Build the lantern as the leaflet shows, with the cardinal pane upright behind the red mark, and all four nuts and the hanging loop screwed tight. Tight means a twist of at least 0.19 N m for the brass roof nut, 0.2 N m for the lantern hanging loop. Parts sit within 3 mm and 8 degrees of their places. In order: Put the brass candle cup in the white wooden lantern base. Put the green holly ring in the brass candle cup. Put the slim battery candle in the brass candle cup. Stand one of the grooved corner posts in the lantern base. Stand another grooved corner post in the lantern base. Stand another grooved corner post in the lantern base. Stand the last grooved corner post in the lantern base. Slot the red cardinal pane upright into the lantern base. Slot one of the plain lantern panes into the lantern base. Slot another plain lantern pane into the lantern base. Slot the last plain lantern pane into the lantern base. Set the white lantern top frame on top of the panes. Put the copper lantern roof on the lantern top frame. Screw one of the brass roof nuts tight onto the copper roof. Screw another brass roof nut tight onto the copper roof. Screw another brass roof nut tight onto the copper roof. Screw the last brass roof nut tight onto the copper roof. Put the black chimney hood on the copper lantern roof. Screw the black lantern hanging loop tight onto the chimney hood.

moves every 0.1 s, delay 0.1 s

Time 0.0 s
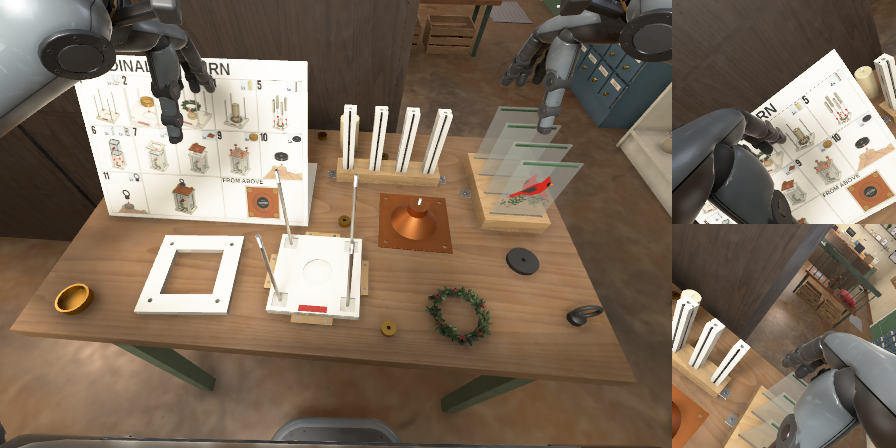C553 R569562352501600500502500600096t517487622i529606624m506607625r482607621e623536258 L448561348500600501498501400096t517513622i529394623m506393625r482393621e381558278 E501553

hold
R500498500 L500498500
R500493500e500493500 L500493500e500493500
R500485500e500485500 L500485500e500485500
R500479499e500480500 L500479499e500480500
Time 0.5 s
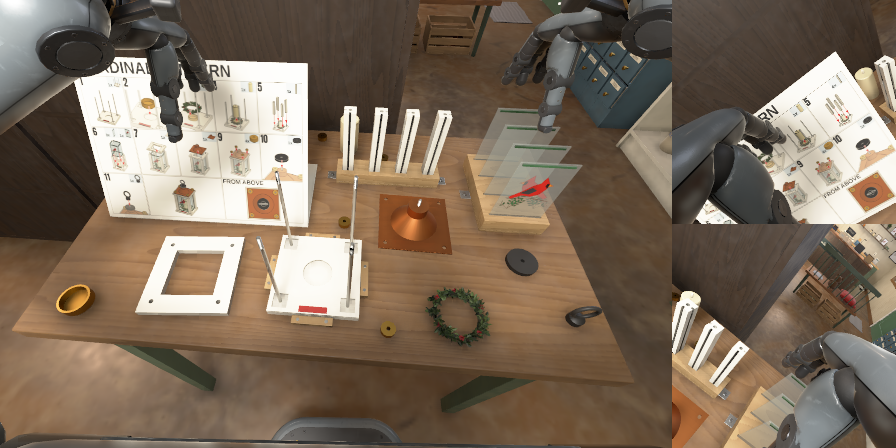C553 R569561352501600500502500600096t517487622i529606624m506607625r482607621e623536258 L448560348500600501498501400096t517513622i529394623m506393625r482393621e381558278 E501553

R500475499e500479501 L500475499e501478501
R500474500e500478501 L500474500e501476502
R500476500e500478500 L500477500e500477500
R500478500e500478500 L500478500e500478500
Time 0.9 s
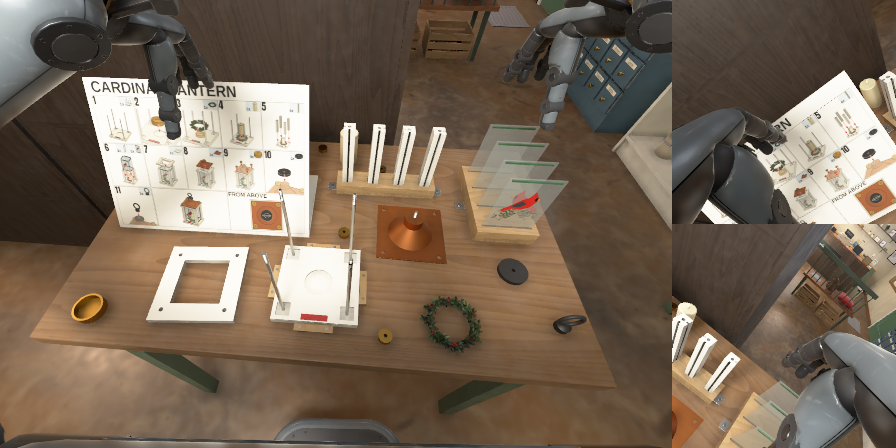C553 R569560352501600500502500600096t517487622i529606624m506607625r482607621e623537258 L448559348500600501498501400096t517513622i529394623m506393625r482393621e381559279 E501553

R500478500e500477500 L500477500e500478500
R500477500e500477500 L500477500e500478500
R500478500e500477500 L500479500e500478499
R500478500e500478500 L500478500e500477500
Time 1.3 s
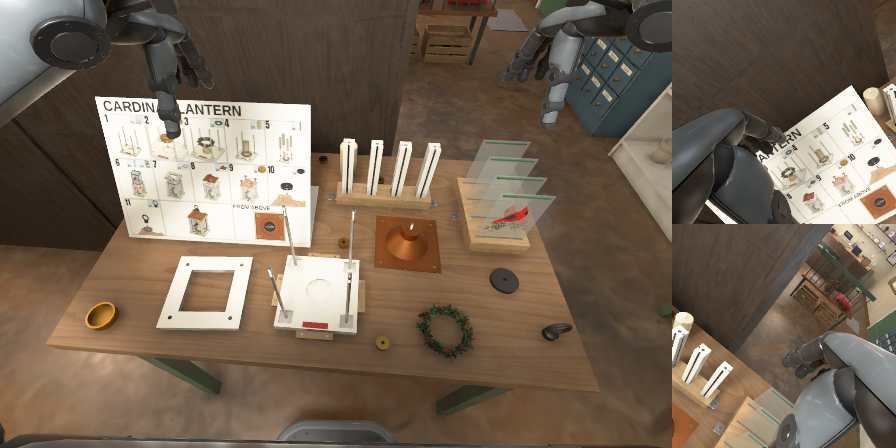C553 R569560352501600500502500600096t517487622i529606624m506607625r482607621e623536258 L448559348500600501498501400096t517513622i529394623m506393625r482393621e382558279 E501553

R500479500e500478500 L500479500e500478500
R500481500e500478499 L500481499e499480499
R500487499e500481498 L500487499e499483497
R500493499e501490499 L500493500e498490498
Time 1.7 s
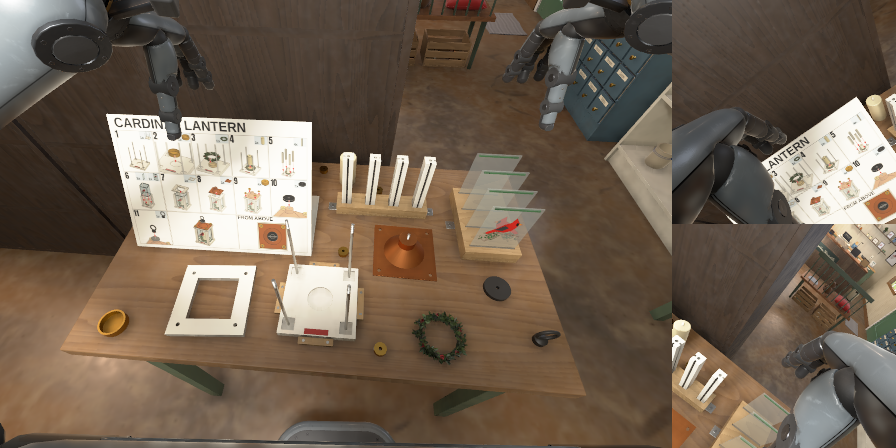C553 R569562352501600500502500600096t517487622i529606623m506607625r482607621e623536258 L448561348500600501498501400096t517513622i529394623m506393625r482393621e381559278 E501553

R500498500e500497500 L500498500e500497499
hold
hold
hold
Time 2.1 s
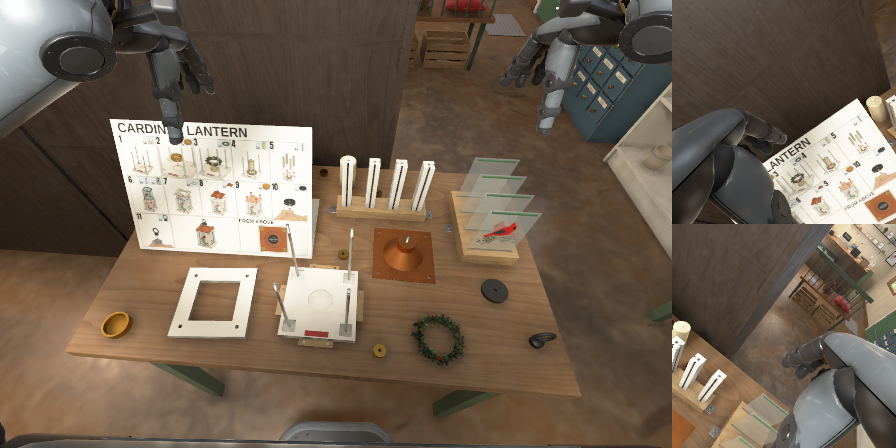C553 R569562352501600500502500600096t517487622i529606623m506607625r482607621e623536258 L448561348500600501498501400096t517513622i529394623m506393625r482393621e381558278 E501553

hold
B500500508
B499500525
R499500500 L499500500 B498500544
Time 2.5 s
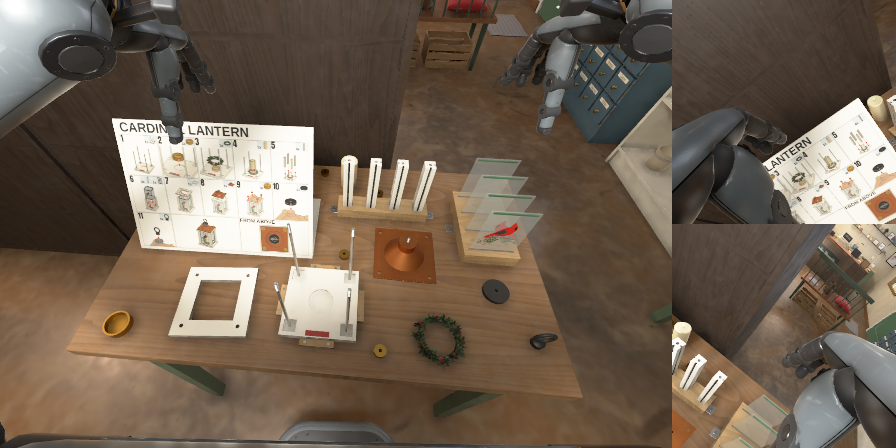C553 R569562352500600500502500600096t517487622i529606624m506607625r482607621e622536256 L448561348500600501498501400096t517513622i529394623m506393625r482393621e381558280 E501553

R496499500 B498500555
L495500499 B498500555
R498499500 B498500546
B499500528
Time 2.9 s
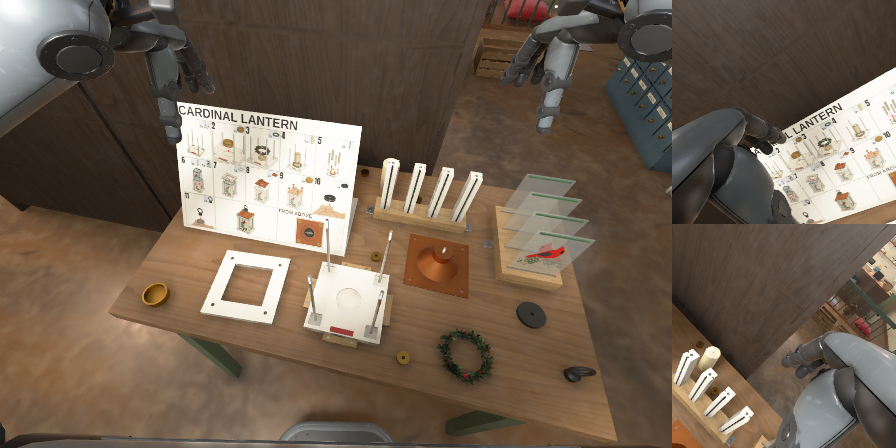C553 R569562352501600500502500600096t517487622i529606623m506607625r482607621e624536258 L448561347501600501498501400096t517513622i529394623m506393625r482393621e382558277 E501553

L504499500
R505501500 L506499501
R504501500 L504500501
hold
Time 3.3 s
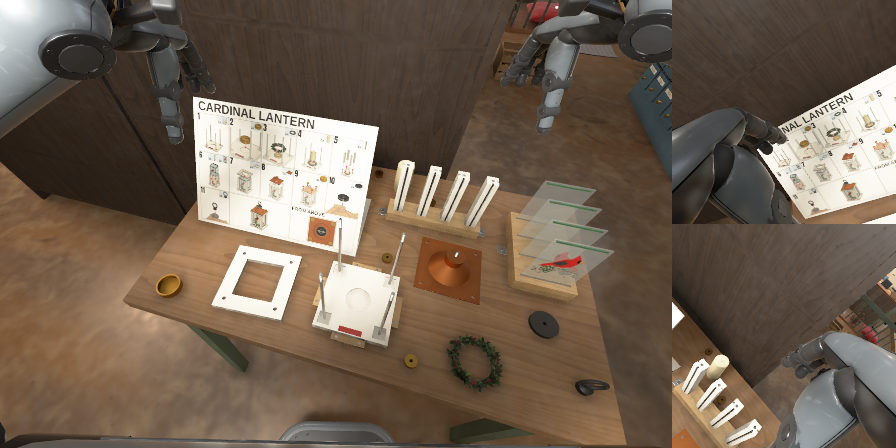C553 R569562352501600500502500600096t517487622i529606623m506607625r482607621e622536258 L448561348500600501498501400096t517513622i529394623m506393625r482393621e381558278 E501553

hold
hold
hold
hold
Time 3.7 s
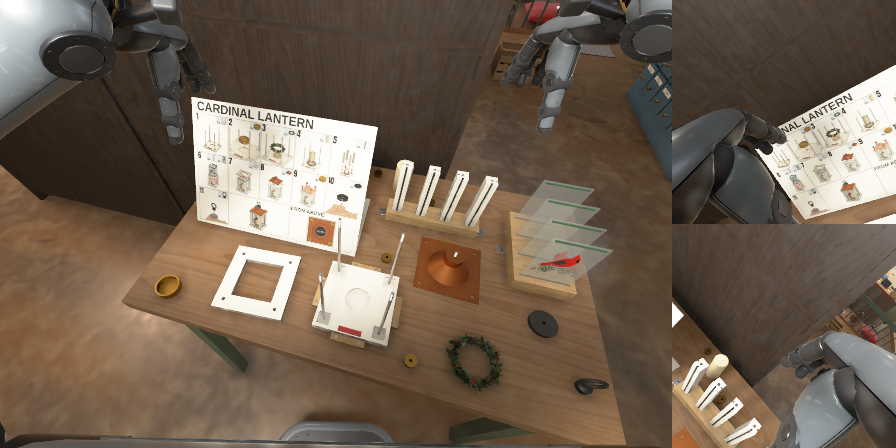C553 R569562352501600500502500600096t517487622i529606623m506607625r482607621e623536258 L448561348500600501498501400096t517513622i529394623m506393625r482393621e382558278 E501553

hold
hold
Lr501516502
Lr504543493
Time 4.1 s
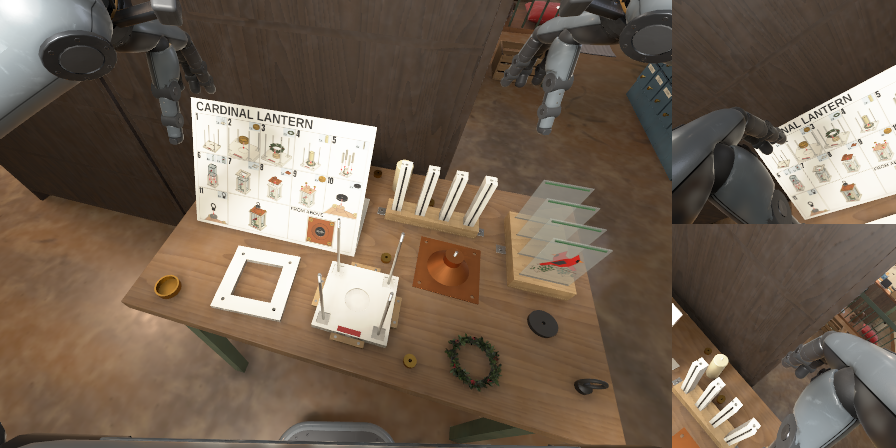C553 R569562352501600500502500600096t517487622i529606623m506607625r482607621e623536258 L448561348500600501498501400096t517513622i529394623m506393625r483401622e381558278 E501553

Lr505563466
Lr503550448
Lr501525457
hold
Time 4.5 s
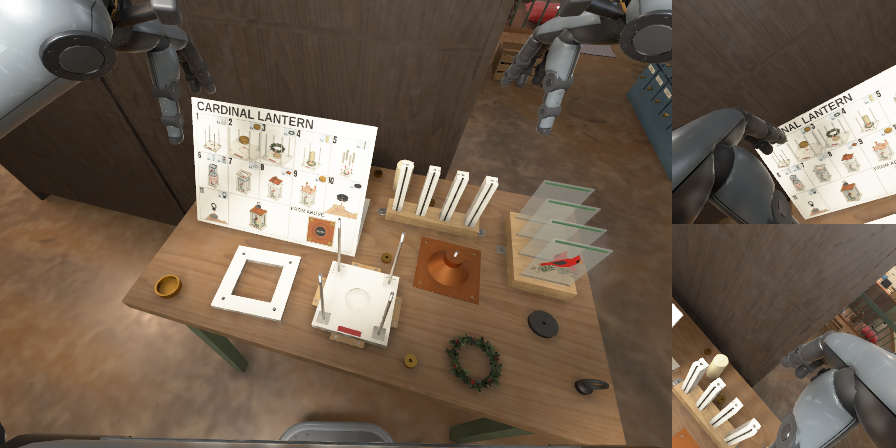C553 R569562352501600500502500600096t517487622i529606623m506607625r482607621e623536258 L448561348500600501498501400096t517513622i529394623m506393625r487460573e381558278 E501553

Lr500501493
Lt500499501i500501501m500502500r500500495
L495506497500501500500t500493502i499507501m500507500
L490514495t500489502i499511501m500512500
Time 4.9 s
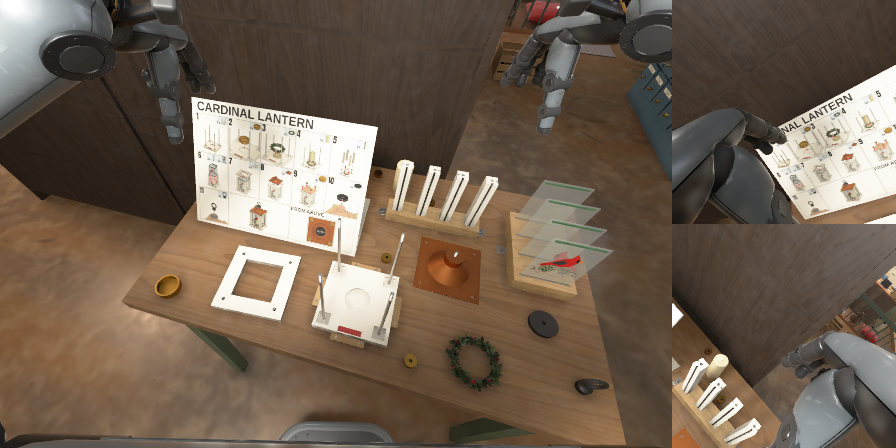C553 R569562352501600500502500600096t517487622i529606623m506607625r482607621e623536258 L447563347500600501497501400095t517510623i529399624m506397625r487460567e380559277 E501553

L483528492500502500500t500490501i499507501m500512500
L477542489500503500500i499505500m500505500
L475551487500504500500t500497500i500504500m500504500
L475553487500504500500i500501500m500501500
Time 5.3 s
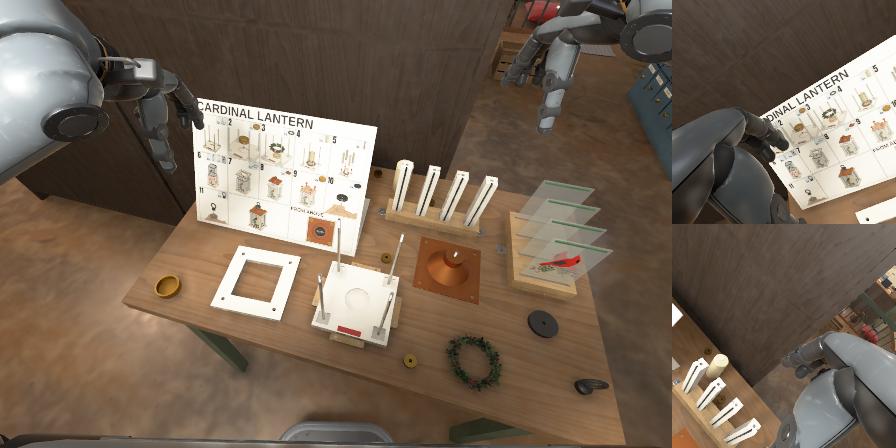C553 R569562352501600500502500600096t517487622i529606623m506607625r482607621e623536258 L439579343500600501493501400079t517501624i528406625m506406625r487460567e375565260 E501553

L475554487500503500500t500489501i500504501m500507500r500499498
L475555487500503501500t500499500i500501500m500501500r500499500
L475556487500503501500t500491500i500506500m500504500r500500498
L474555487499503500500t500503499i500500499m500498500r500500501
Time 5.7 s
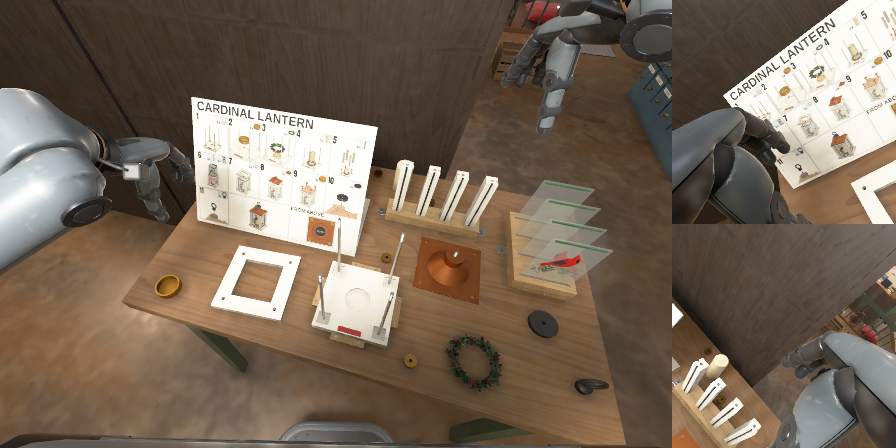C553 R569562352501600500502500600096t517487622i529606623m506607625r482607621e623536258 L428602338500600501488501401070t517496624i528409625m506409625r487459566e374575240 E501553

L474555487499503500500
L474555487500503501500r500500501
L474555487500504501500i500499500
L475554488500504500500
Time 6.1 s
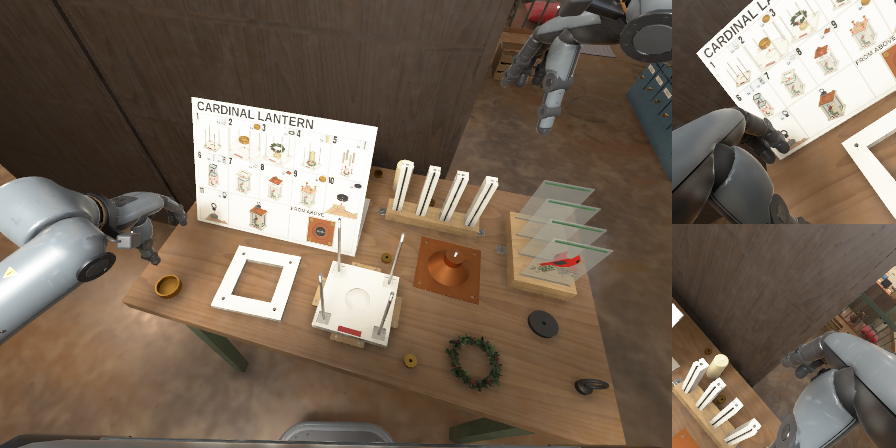C553 R569562352501600500502500600096t517487622i529606623m506607625r482607621e623536258 L416626333499600501483501402073t517498623i528408624m506408625r487460567e377580225 E501553

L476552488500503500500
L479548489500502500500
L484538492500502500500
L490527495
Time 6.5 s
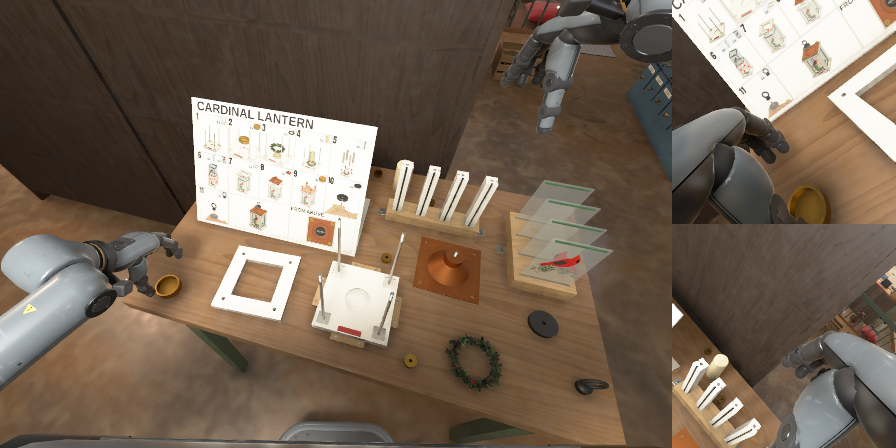C553 R569562352501600500502500600096t517487622i529606623m506607625r482607621e623536258 L407647328500600501478500402073t517498623i528408625m506408625r487460567e380583219 E501553

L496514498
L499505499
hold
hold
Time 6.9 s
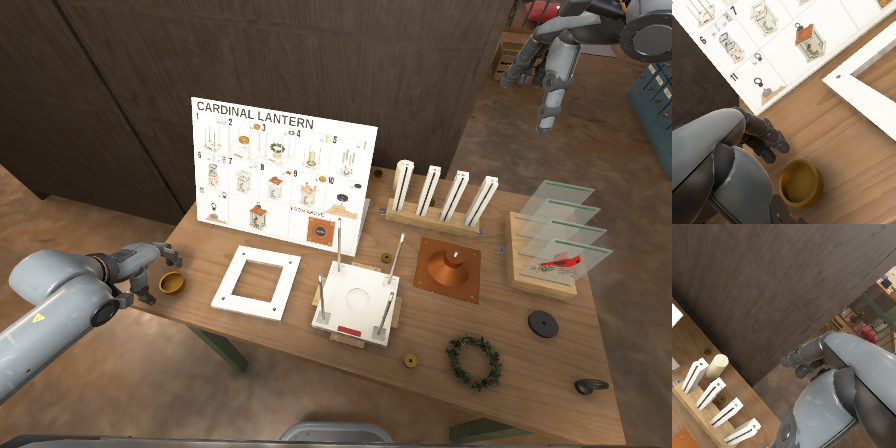C553 R569562352501600500502500600096t517487622i529606623m506607625r482607621e623536258 L406651328500600501478501402073t517498623i528408625m506408625r487460567e380584218 E501553

hold
hold
L505494506
L511490513
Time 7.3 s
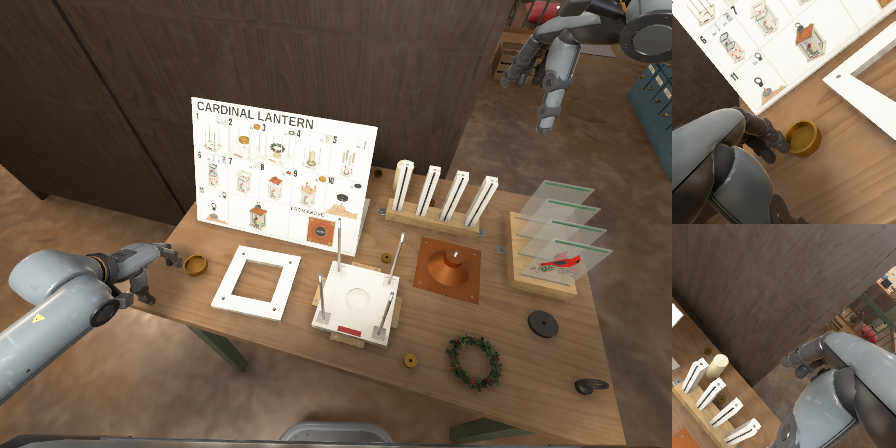C553 R569562352501600500502500600096t517487622i529606623m506607625r482607621e623536258 L407650329500600501478501402073t517498623i528408625m506408625r487460567e380584219 E501553

L518493522
L522500526
L518505522
L511508513
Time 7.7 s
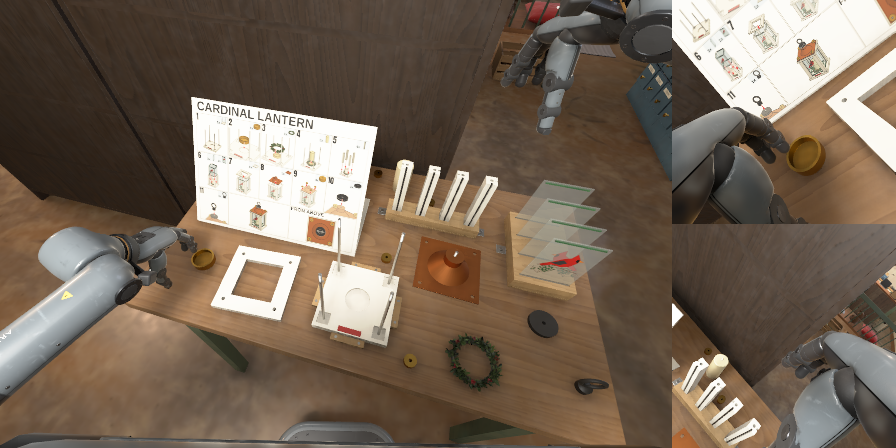C553 R569562352501600500502500600096t517487622i529606623m506607625r482607621e623536257 L415649339500600500478500402073t517498623i528408625m506408625r487460567e382591229 E501553

L504505505
L501501500501500500500
hold
hold
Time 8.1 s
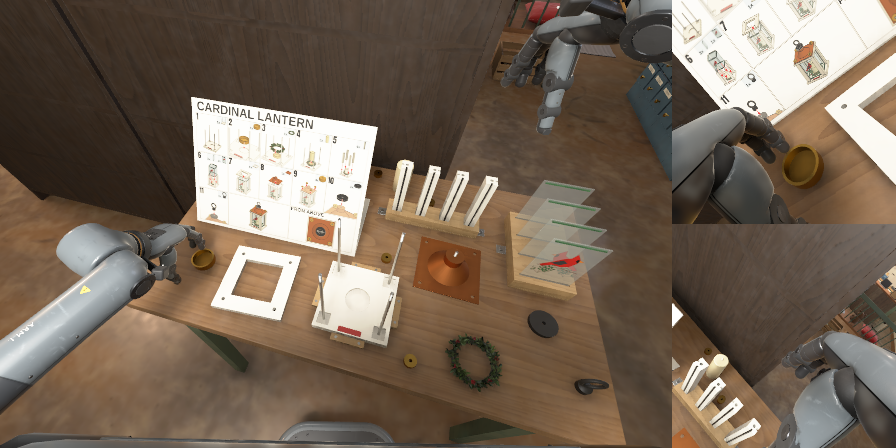C553 R569562352501600500502500600096t517487622i529606623m506607625r482607621e623536258 L416650339499600501478501402073t517498623i528408625m506408625r487460567e383592230 E501553

L506495507
L511492513
L512498514500500499500
L510507512
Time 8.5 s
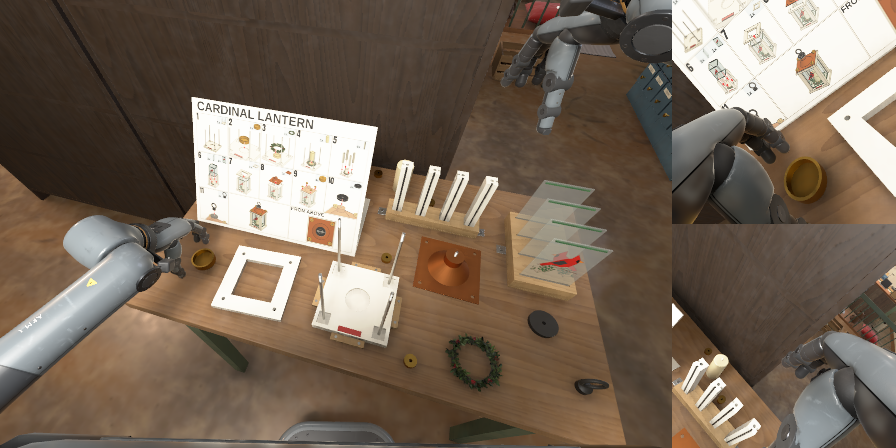C553 R569562352501600500502500600096t517487622i529606623m506607625r482607621e623536258 L419649344500600501478501402073t517498623i528408625m506408625r487460567e384594235 E501553

L506506507
hold
hold
hold
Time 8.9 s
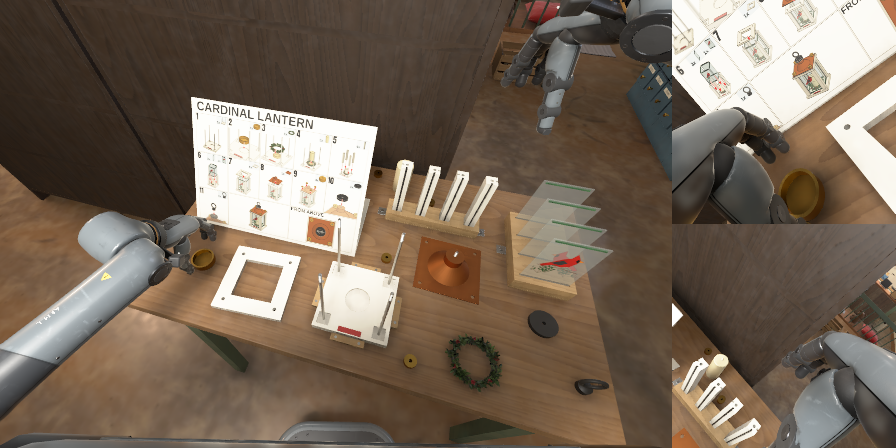C553 R569562352501600500502500600096t517487622i529606623m506607625r482607621e623536258 L421650345500600501478501402073t517498623i528408625m506408625r487460567e385596237 E501553

L499507499t500496500i500503500m500503500
L499513499t500494500i499506500m500505500
L500514499t500494500
L500512499t500494500i499505500m500505500
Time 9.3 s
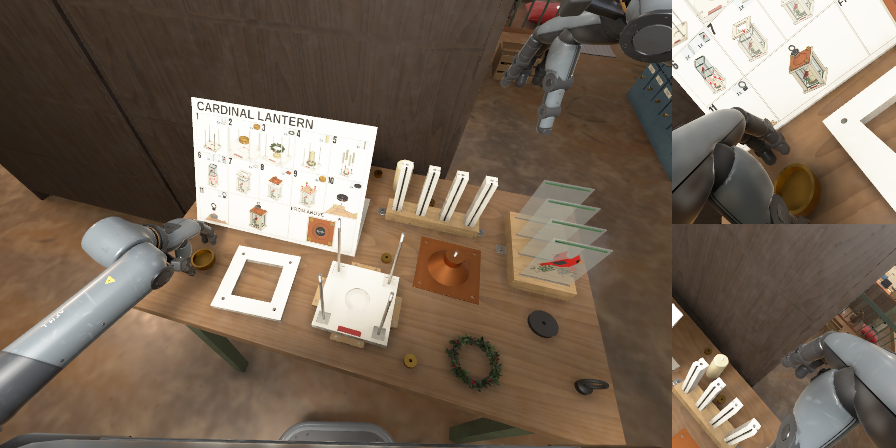C553 R569562352501600500502500600096t517487622i529606623m506607625r482607621e623536258 L421655345500600501478501402064t517493623i527413625m506412625r487460567e386597236 E501553

L500507499t500495500i499505500m500505500
L500503500t500495500i499505500m500505500
Lt500496500i500505500m500505500
Lt500496500i500505500m500505500
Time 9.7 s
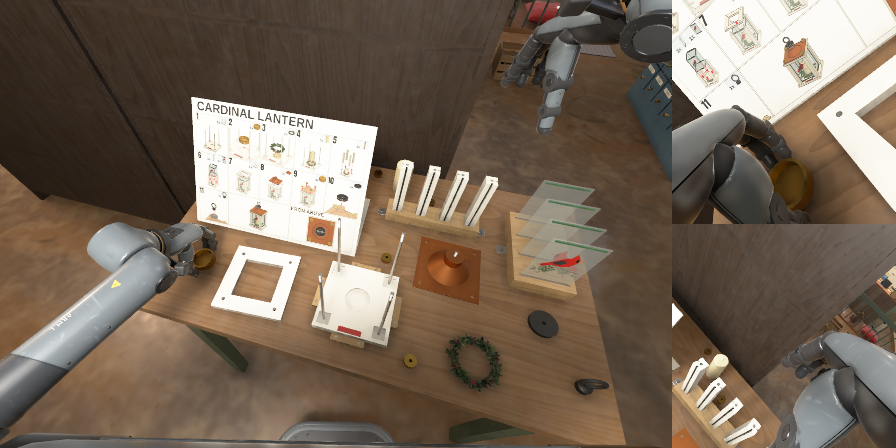C553 R569562352501600500502500600096t517487622i529606623m506607625r482607621e623536258 L421657345500600501478501402053t517488623i527419625m506418625r487460567e387598236 E501553

L500499500t500496500i500505500m500505500
Lt500496500i500505500m500505500
Lt500501500i500505500m500505500
Lt500498500i500501500m500501500
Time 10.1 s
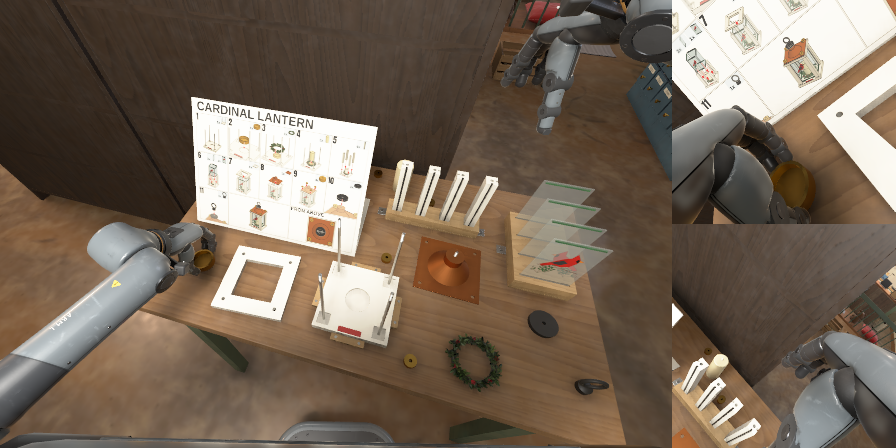C553 R569562352501600500502500600096t517487622i529606623m506607625r482607621e623536258 L421656345500600501478501402047t517487623i526424625m506423625r487460567e387598236 E501553

Lt500492499i500502499m500502499r500500498
Lt501485498i500503499m500503498r500500497
Li500505499m500505498
Lt501487499i499507500m500507499r500500497
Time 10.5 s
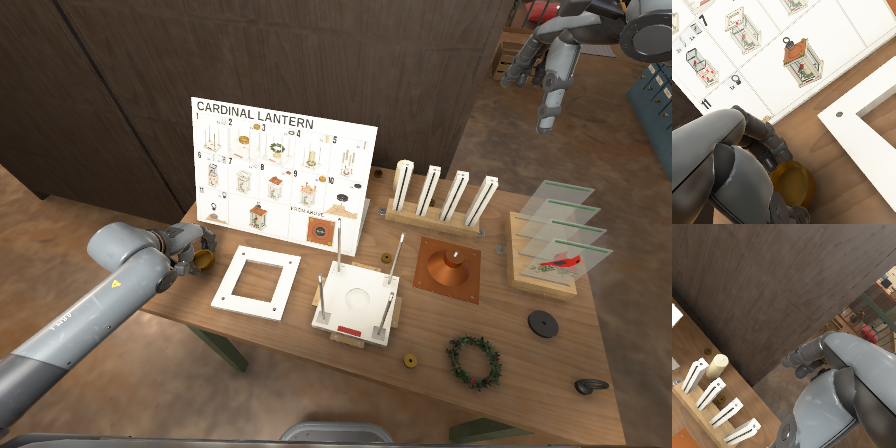C553 R569562352501600500502500600096t517487622i529606623m506607625r482607621e623536258 L421656345500600501478501402045t517484623i526423624m506422624r487460564e387598236 E501553

Lm500508499r500500497
hold
L501498500t501487498r500500497
L507489498
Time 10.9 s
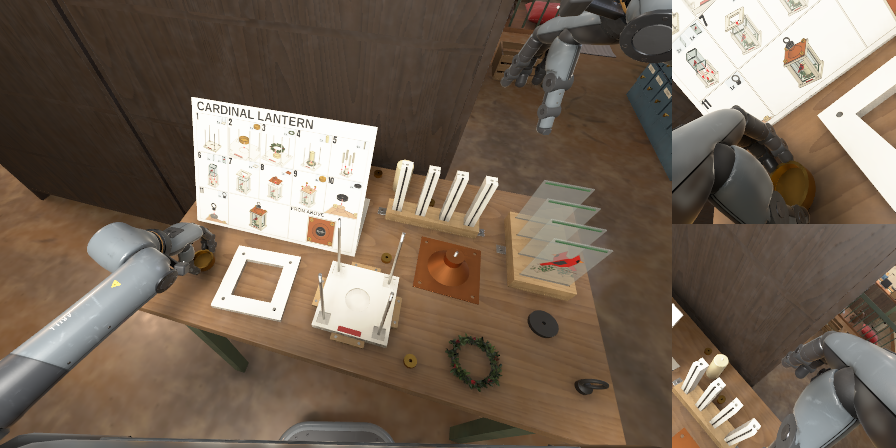C553 R569562352501600500502500600096t517487622i529606623m506607625r482607621e623536258 L421656345500600501478501402044t517484624i526424625m506423625r487459561e387598236 E501553

L514479496
L526470492499500501500r500499497
L537464489
L543461488500500500500
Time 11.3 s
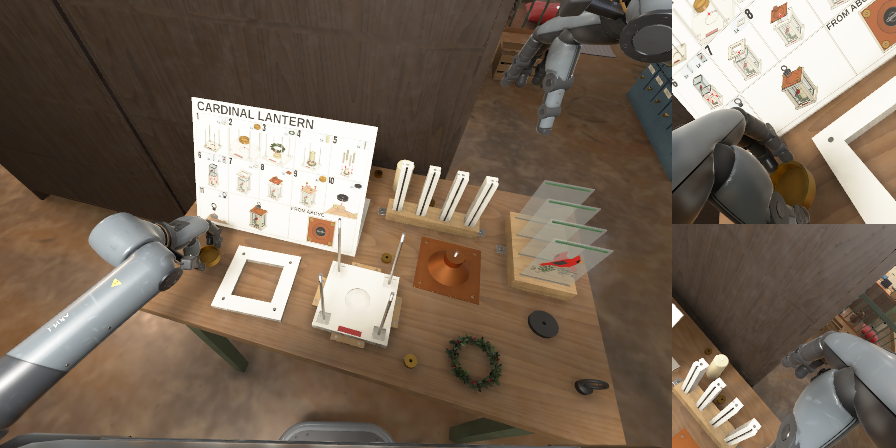C553 R569562352501600500502500600096t517487622i529606623m506607625r482607621e623536258 L431644342500600501479500402044t517484624i526424625m506423625r487459558e387598236 E501553

L545460488
L546460488r500499499
L545461488
L546462487
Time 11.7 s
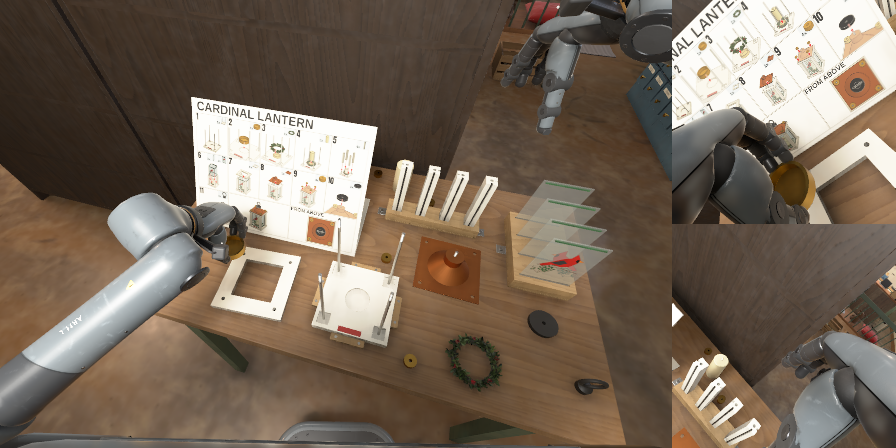C553 R569562352501600500502500600096t517487622i529606623m506607625r482607621e623536258 L451627336500600501479501402044t517484623i526424625m506423625r487458557e390601244 E501553

L548464486
L550467486
L551470486
L553474485499501500500
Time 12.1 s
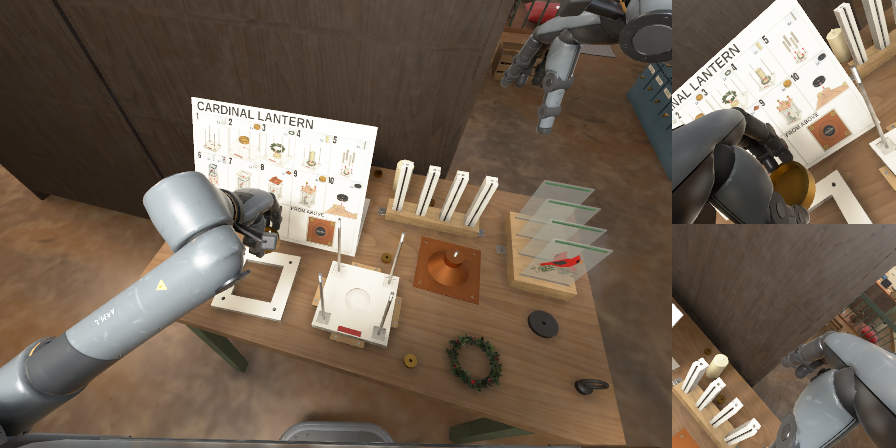C553 R569562352501600500502500600096t517487622i529606623m506607625r482607621e623536258 L472613330500600501479501402044t517484623i526424625m506423625r486458556e399606261 E501553

L555477485
L556479485
L556483484e546499540
L553498484
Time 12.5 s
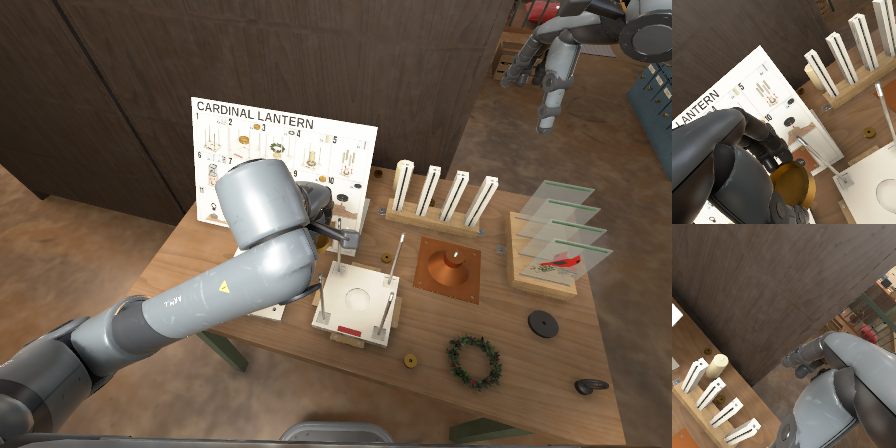C553 R569562352501600500502500600096t517487622i529606623m506607625r482607621e623536258 L499604322500600501478500402044t517484623i526424625m506423625r486458556e418607280 E501553

L547517486
L530538491
L512553496
L502561499e479508478
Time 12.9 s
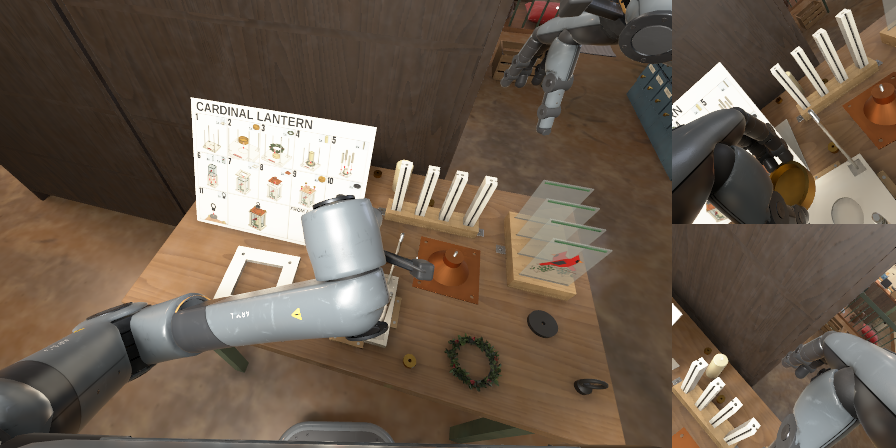C553 R569562352501600500502500600096t517487622i529606623m506607625r482607621e622536258 L510618319499600500478500402044t517484623i526424625m506423625r486458556e424610280 E501553

L498562500e479506479
L498558500e483505481
L499553499e488505484
L499541500500500499500
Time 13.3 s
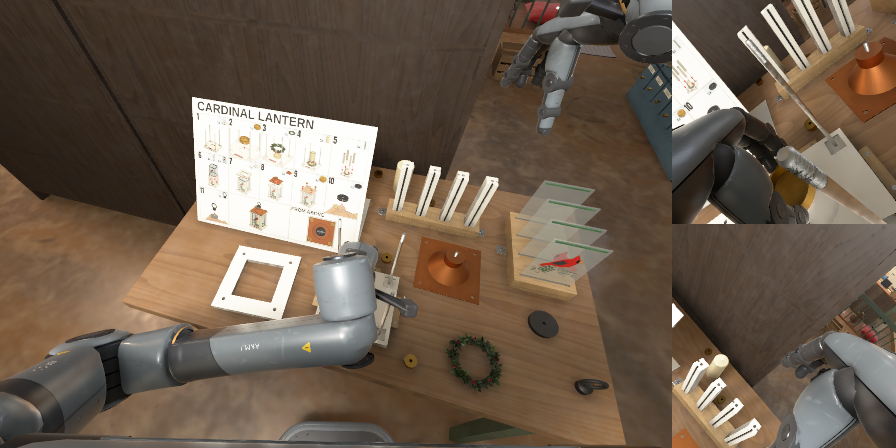C553 R569562352501600500502500600096t517487622i529606623m506607625r482607621e623536258 L511643319500600500478500402044t517484623i526424625m506423625r486458556e419612272 E501553

L498527500
L498514500
hold
L500500500
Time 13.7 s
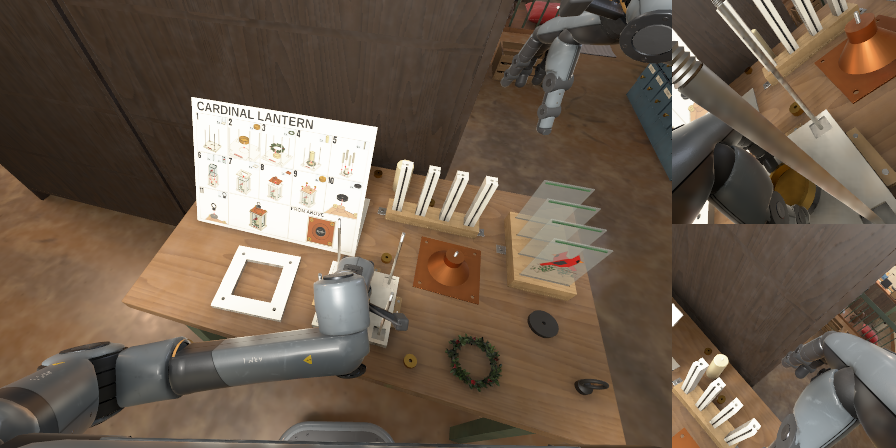C553 R569562352501600500502500600096t517487622i529606623m506607625r482607621e623536258 L511651319500600500478500402044t517484623i526424625m506423625r486458556e418613270 E501553

hold
hold
L499500500
hold
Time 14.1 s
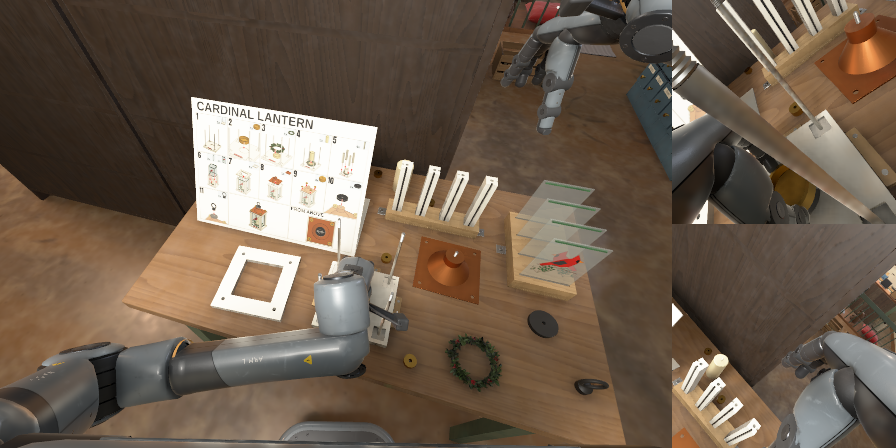C553 R569562352501600500502500600096t517487622i529606623m506607625r482607621e623536258 L510651319500600500478500402044t517484623i526424625m506423625r486458556e418613270 E501553

L500502500500501500500
L501503501
L500504501
L500505500
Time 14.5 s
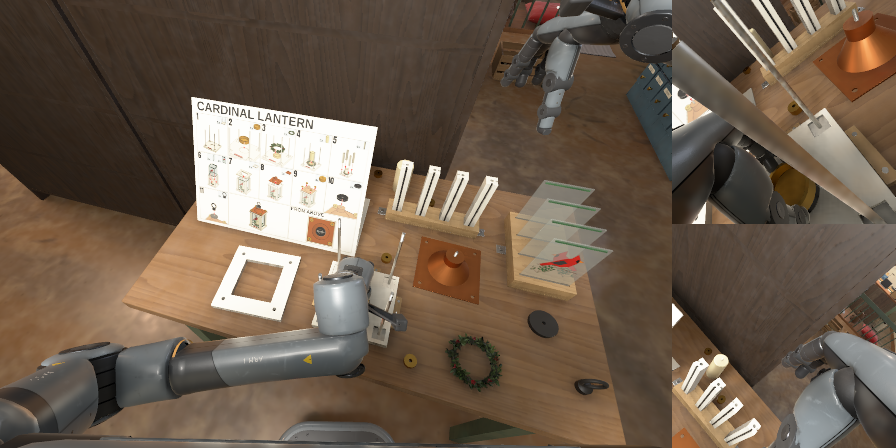C553 R569562352501600500502500600096t517487622i529606623m506607625r482607621e623536258 L511652319500600500477500403044t517484623i526424625m506423625r486458556e418613270 E501553

L500506499
L500504499
L500502500
hold
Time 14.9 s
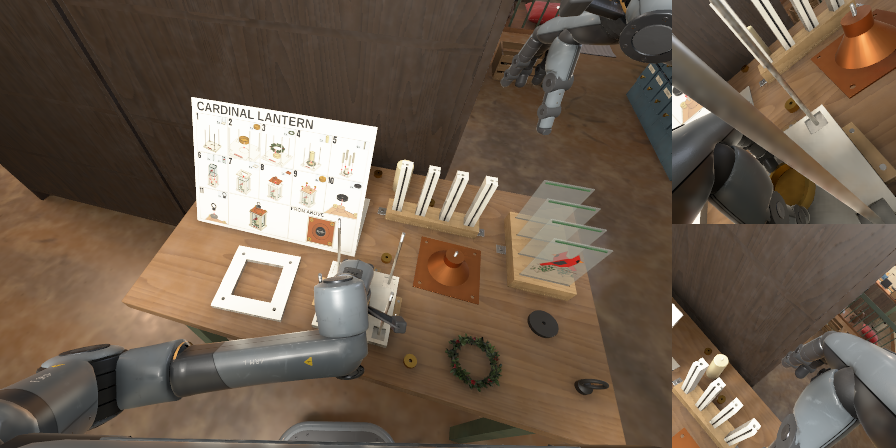C553 R569562352501600500502500600096t517487622i529606623m506607625r482607621e623536258 L511654319500600500477500403044t517484623i526424625m506423625r486458556e418613269 E501553

hold
L500500500t501491499i500504499m500504499
Lt500498500i500501500m500501500
L500499500t500501500i500499500m500499500
Lt500501500i500498500m500498500
Lt500502500i500498500m500498500
Lt500502500i500497500m500497500
L500499500t500507500i501493500m500494500r500501502
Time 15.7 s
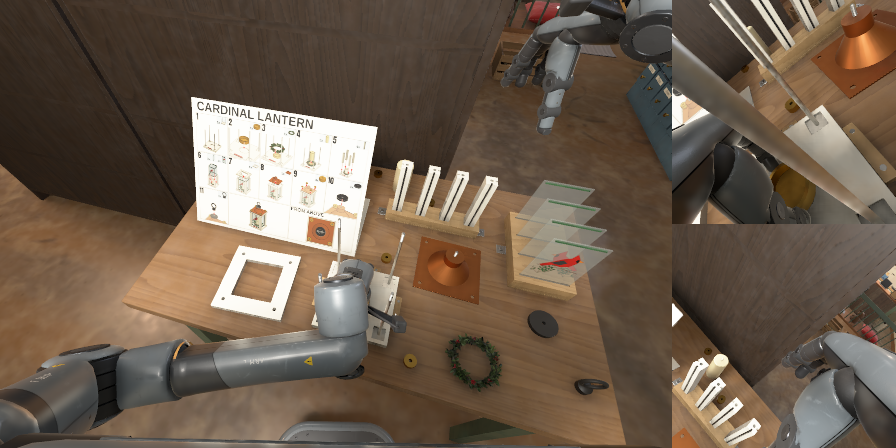C553 R569562352501600500502500600096t517487622i529606623m506607625r482607621e623536258 L511654319500600500477500403050t517487624i526421625m506420625r486458556e418613269 E501553

L500497500t500507500i501492500m500493500r500501505
L500488500r500500506
L500481500r500501505
L500486499r500501505
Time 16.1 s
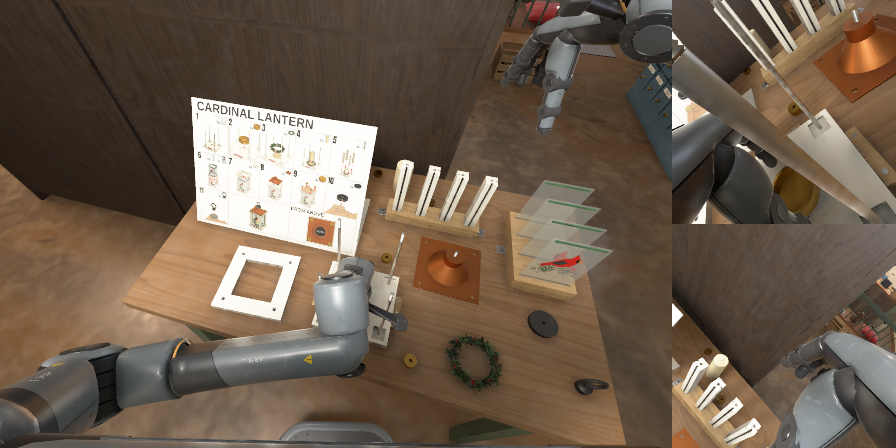C553 R569562352501600500502500600096t517487622i529606623m506607625r482607621e623536258 L511649319500600500477500403064t517493624i527413625m506413625r487458562e418613270 E501553

L499495500r500501504
L500499500
Lr500500502
hold
hold
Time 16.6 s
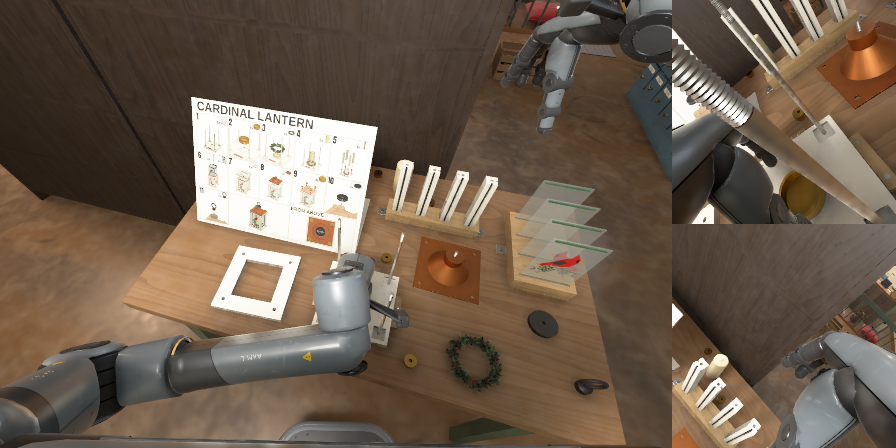C553 R569562352501600500502500600096t517487622i529606623m506607625r482607621e623536258 L511648319500600500477500403064t517494624i527413625m506413625r487460567e418613270 E501553

hold
Rr501492501
Rr503463497
Rr505437472
Rr504444451
Rr502469454
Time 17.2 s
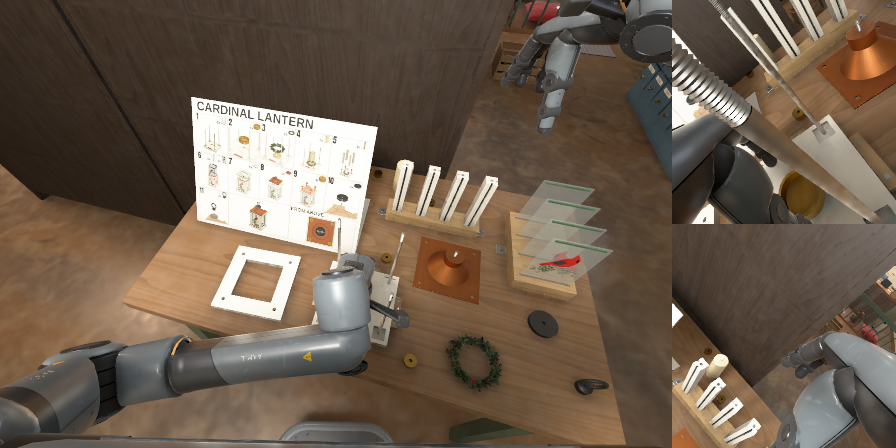C553 R569562352501600500502500600096t517487622i529606623m506607625r486556609e623536258 L511648319500600500477500403064t517494624i527413625m506413625r487460567e418613270 E501553

Rr500493473
Rr500499491
Rr500500495
R500503496500497500500r500501496 L500494500
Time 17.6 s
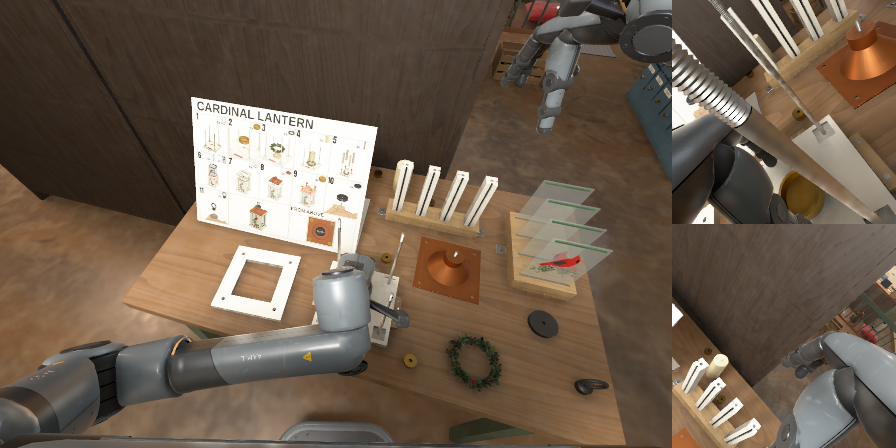C553 R569562352501600500502500600096t517487622i529606623m506607625r487539571e623536258 L511648319500600500477500403064t517494624i527413625m506413625r487460567e418613270 E501553

R499507489500492500500 L500482500e500497507
R499517480500486500500 L500468500e502495511
R499531472500481500500 L500456499e506495513
R500541466500477500500 L500447499e511495515
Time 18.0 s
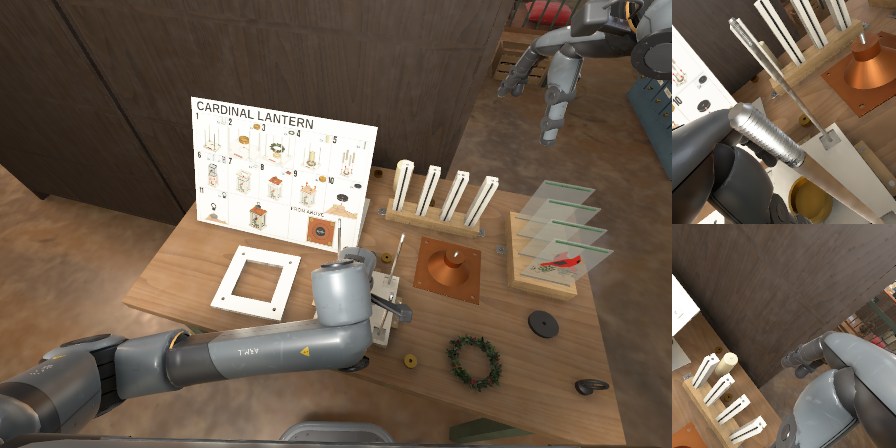C553 R569568346501600500487500599096t517487622i529606623m506607625r487541567e623528245 L511638319500600500477500403064t517494624i527413625m506413625r487460567e419611274 E501553

R499546464500475501500 L500443499e515495518
R498543468500477501500 L498448501e515494519
R499536475500481501500 L496459503500501500500
R500531479499484501500e492487494 L494465504500502500500
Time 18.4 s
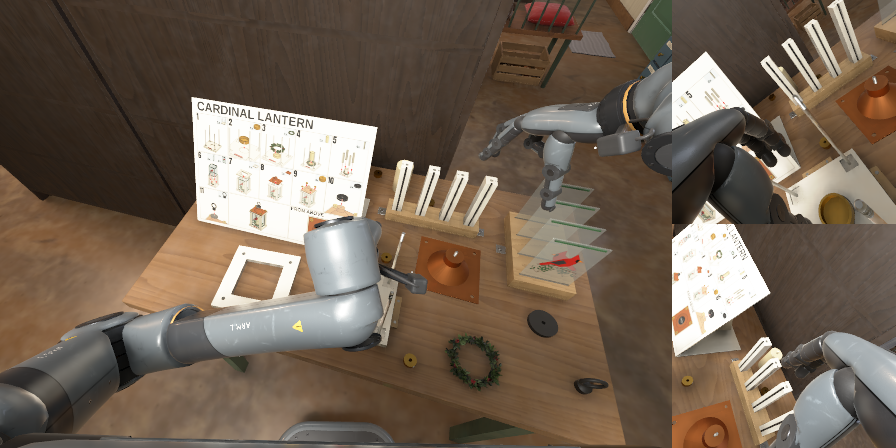C553 R568586333501600501454500589096t517487622i529606623m506607625r487541567e617515233 L510615319501600500477501403064t517494624i527413625m506413625r487460567e425608282 E501553

R500530478499484500500e486479500 L490467505500503500500
R499537472500480500500e486480506 L477466511500506500500
R498544467500476500500e497495509 L463468517500509501500
R497547465500475500500e509512509 L453476521500511500500
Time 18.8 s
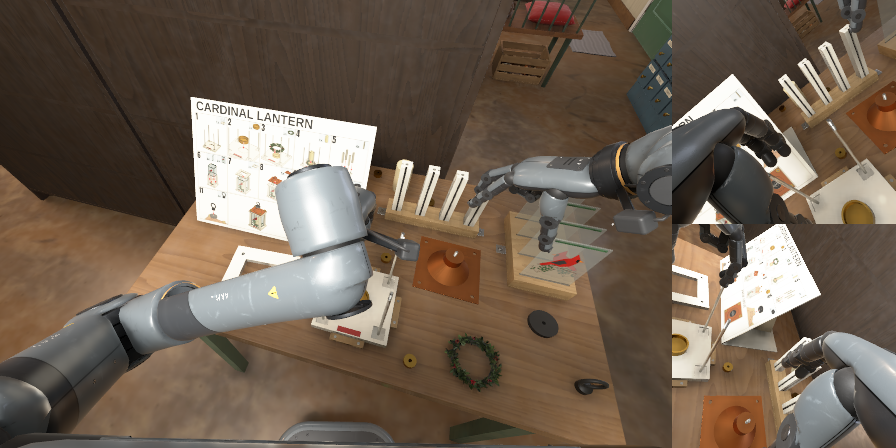C553 R568602321501600500431500572096t517487622i529606623m506607625r487541567e613509234 L502600323501600500470501405064t517494624i527413625m506413625r487460567e421605284 E501553

R498548465500475500500e514522508 L450484523500512500500
R499548465499474500500 L449488523500513500500
R500548464499474499500 L448489522500513500500
R499547465500474499500 L446489517500514500500e477498479
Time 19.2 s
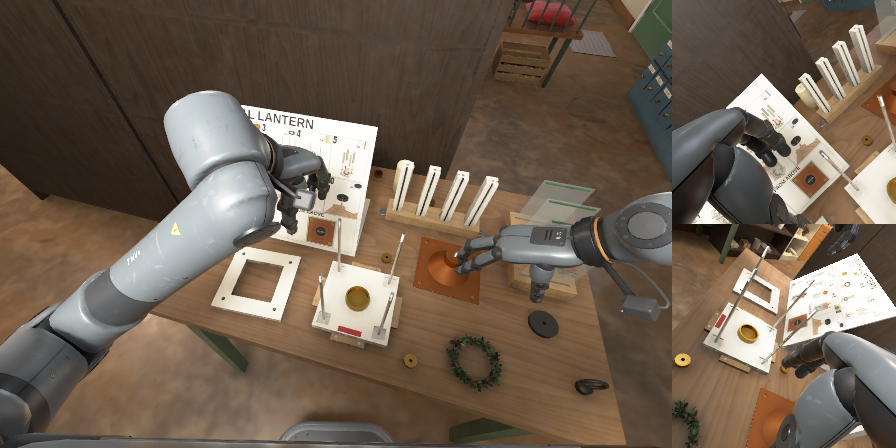C553 R567625304501600500407501537096t517487622i529606623m506607625r487541567e619520238 L478593334501600500450501413064t517494624i527413625m506413625r487460567e406603276 E501553

R499546465500475500500 L445488510500514500500e481499480
R499544468500477500500 L444488501500514501500e483499479
R499539473500480500500 L444488491500514501500e475492474
R499530481500486500500 L446489482500513500500e466485467
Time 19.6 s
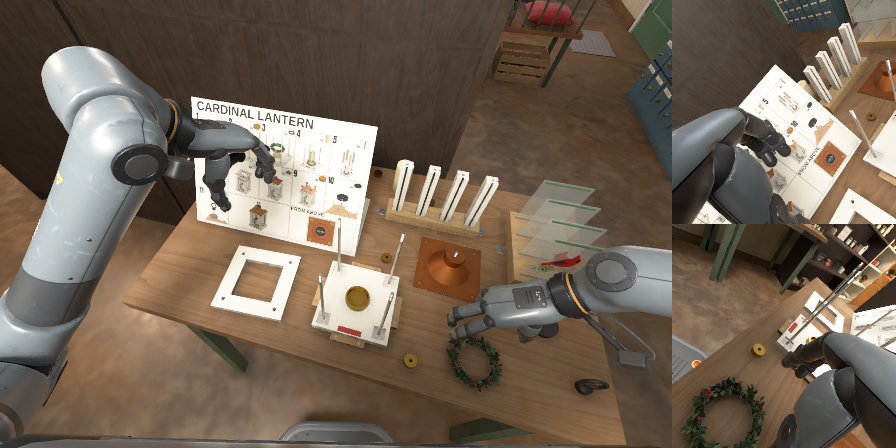C553 R567643292500600500400500506096t517487622i529606623m506607625r487541567e625535241 L457588335501600500435501424064t517494624i527413625m506413625r487460567e397601266 E501553

R500520489500492499500 L447489476500513500500e466481463
R499510495 L448489474500513500500e467476460
L450489475500513500500e472475461
L454491476499512501500e477475464
